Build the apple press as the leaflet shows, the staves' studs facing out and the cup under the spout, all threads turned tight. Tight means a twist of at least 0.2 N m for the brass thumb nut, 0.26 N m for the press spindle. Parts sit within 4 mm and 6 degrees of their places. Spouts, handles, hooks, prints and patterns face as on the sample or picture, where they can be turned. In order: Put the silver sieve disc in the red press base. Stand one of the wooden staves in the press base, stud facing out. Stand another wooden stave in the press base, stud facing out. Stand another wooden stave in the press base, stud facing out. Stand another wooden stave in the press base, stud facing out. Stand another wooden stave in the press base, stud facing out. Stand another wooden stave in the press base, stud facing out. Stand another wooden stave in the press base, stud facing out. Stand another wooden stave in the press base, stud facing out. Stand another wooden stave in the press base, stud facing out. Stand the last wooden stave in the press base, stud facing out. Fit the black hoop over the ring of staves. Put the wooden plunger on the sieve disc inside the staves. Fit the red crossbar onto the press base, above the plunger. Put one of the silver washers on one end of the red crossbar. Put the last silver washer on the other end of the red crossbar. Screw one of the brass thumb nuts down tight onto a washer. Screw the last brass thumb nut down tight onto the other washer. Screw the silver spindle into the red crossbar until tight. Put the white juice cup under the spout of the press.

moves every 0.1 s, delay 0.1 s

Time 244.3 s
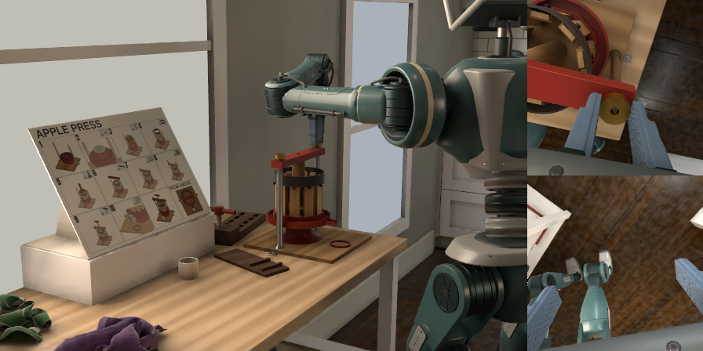C512 R672589752500600500594500533110e740530719 L537590750500600501567500575028e513549680

L500500498501558499500
L500500498500558499500
L500500498500558499500
L500500498500558499500
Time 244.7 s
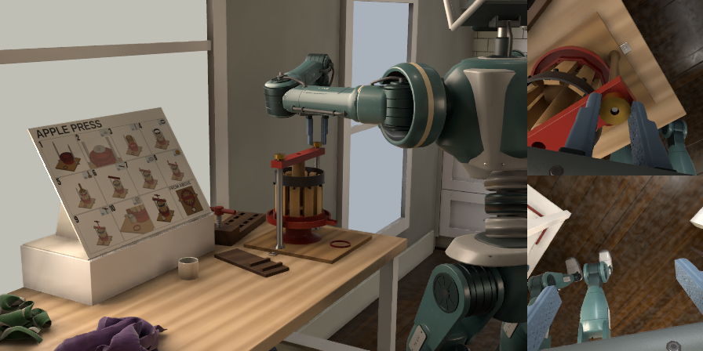C512 R672589752500600500594500533110e740530719 L537590750500600502600500501028e512549680

L499500498500558500500
L499500498500558500500
L499500498500557500500
L498500498500557500500
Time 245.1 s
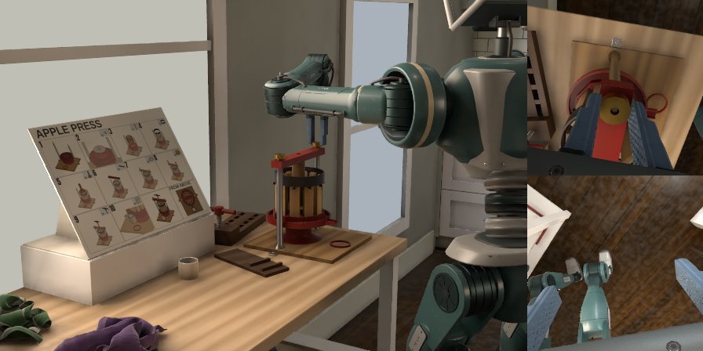C512 R672589752500600500594500533110e739530719 L537590750501600502568501427028e512549679

L498500498500558500500
L498500498500558500500
L498500499500557500500
L498499499501557500500
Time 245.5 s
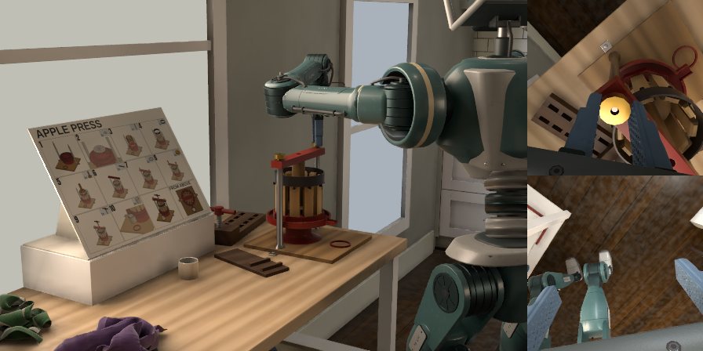C512 R672589752500600500594500533110e740530719 L537590750502600501492501400028e512549680

L498499499501558500500e499497500
L498499499501558500500
L498499500501557500500
L498499500502558500500
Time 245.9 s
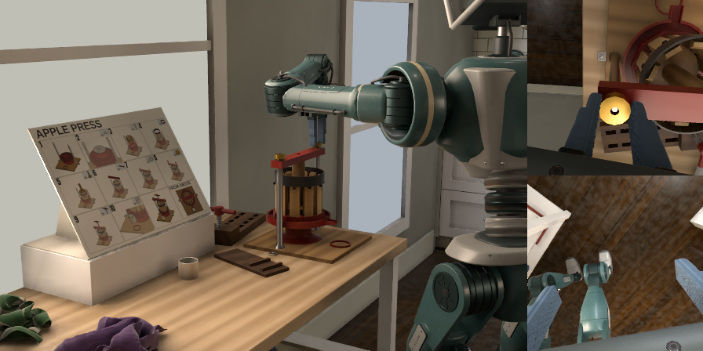C512 R672589752500600500594500533110e739529719 L537590749501600499421501438028e513549680

L499499500502558500500
L499499500501554500500
L499499500501535499500
hold
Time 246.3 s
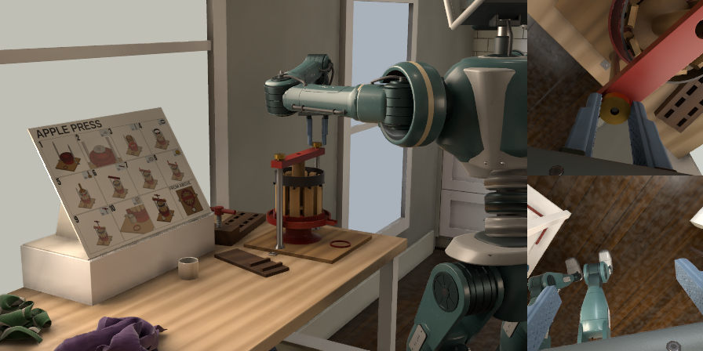C512 R672589752500600500594500533110e739529719 L537590749500600499401500511027e512549680

L499499500500503500500
hold
hold
L499500500500477500510
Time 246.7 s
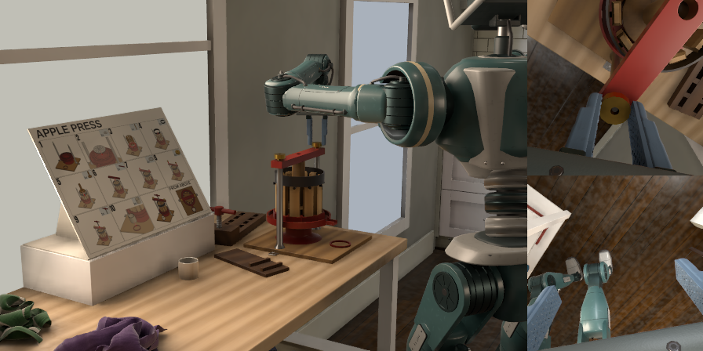C512 R672589752500600500594500533110e740529719 L537590749501600500401501517027e512549680

L500500500500455500500
L500500500500444500500
L500501500499444500500
L500501500499444500500
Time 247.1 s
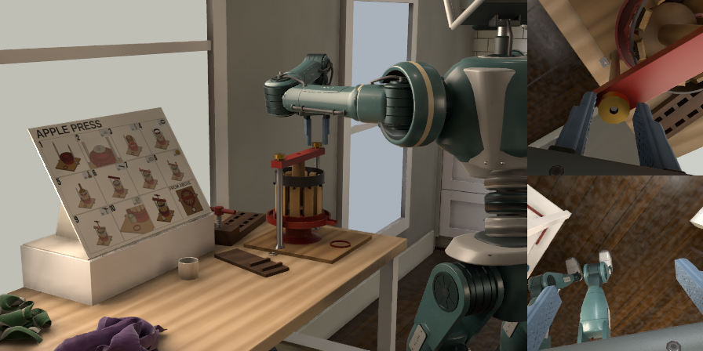C512 R672589752500600500594500533110e739529719 L537590749501600500410501457037e512549680

L500500500499444500500e499498499
L500500500500444500500
L500500500500445500500
L501501500500445500500
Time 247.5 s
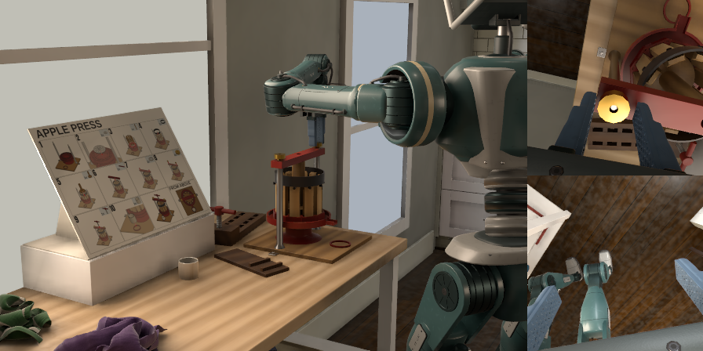C512 R672589752500600500594500533110e740529719 L537590749501600501467501405037e512549679

L500500500500451500463
L500500500500488500500
L500500500500529500500
L501500499500551500500
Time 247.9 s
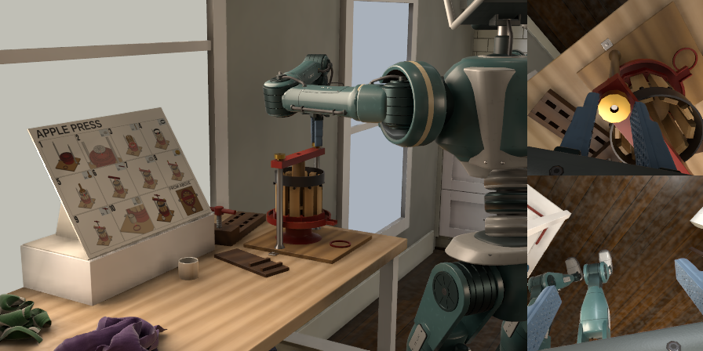C512 R672589752500600500594500533110e740529719 L537590750501600501506501400029e512549679

L501500499500556500500
L501500499500558500500
L500500499500556500500
L499500499500542500500
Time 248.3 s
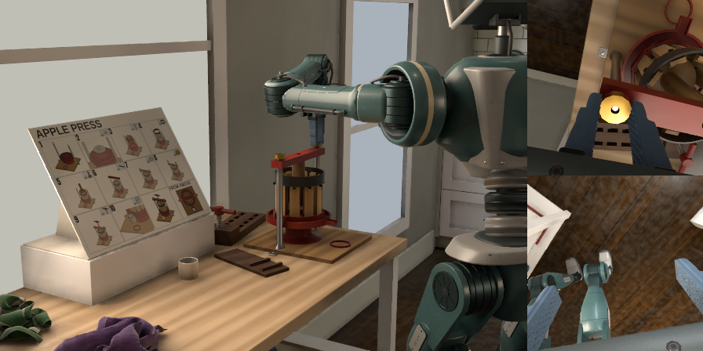C512 R672589752500600500594500533110e740529719 L537590750501600501442501418027e512549680

L500500500500490500500
hold
hold
hold
